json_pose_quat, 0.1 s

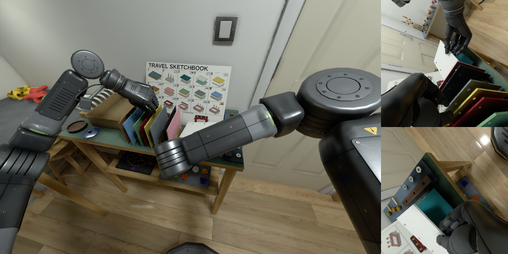R 501 -1 897, 98 -8 -16, -17 -28 -94, 0, tips 15 40 124, 22 54 126, 5 52 126, -12 49 120, -27 50 109. L 573 197 964, 42 -6 -91, 14 99 0, 1, tips 15 -35 125, 16 -58 126, 7 -44 74, -10 -41 66, -22 -39 60. Base. Head 4 33. Camera 173 8 1259, 73 6 -68, 7 -100 -1
{"right": {"position": [0.501, -0.001, 0.897], "rotation": [0.364, -0.594, 0.475, -0.538], "gripper": 0.000, "thumb": [0.015, 0.040, 0.124], "index": [0.022, 0.054, 0.126], "middle": [0.005, 0.052, 0.126], "ring": [-0.012, 0.049, 0.120], "little": [-0.027, 0.050, 0.109]}, "left": {"position": [0.573, 0.197, 0.964], "rotation": [0.215, 0.070, 0.974, -0.016], "gripper": 0.001, "thumb": [0.015, -0.035, 0.125], "index": [0.016, -0.058, 0.126], "middle": [0.007, -0.044, 0.074], "ring": [-0.010, -0.041, 0.066], "little": [-0.022, -0.039, 0.060]}, "base": [0.000, 0.000, 0.000], "head": [0.068, 0.571]}

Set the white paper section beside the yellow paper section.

{"right": {"position": [0.501, -0.001, 0.894], "rotation": [0.366, -0.593, 0.475, -0.538], "thumb": [0.016, 0.067, 0.112], "index": [0.020, 0.038, 0.119], "middle": [0.004, 0.046, 0.122], "ring": [-0.011, 0.045, 0.118], "little": [-0.027, 0.051, 0.109]}, "left": {"thumb": [0.016, -0.036, 0.125], "little": [-0.021, -0.039, 0.060]}}
